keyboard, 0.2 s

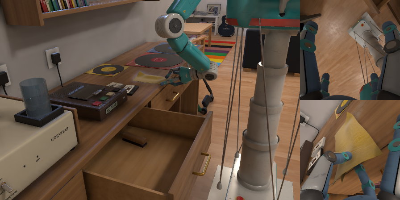R 71 439 1212, -88 27 38, 25 96 -12, 0, tips 0 -4 121, 90 0 114, 0 9 120, -89 0 115. L 343 17 754, 0 100 0, -92 0 40, 126, tips 0 73 123, 73 0 123, 0 -73 123, -73 0 123. Camera 623, -1 42 91, 100 3 0

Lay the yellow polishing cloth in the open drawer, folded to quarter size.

R> a4 r13 w2 k3 l7 index -3 0 2
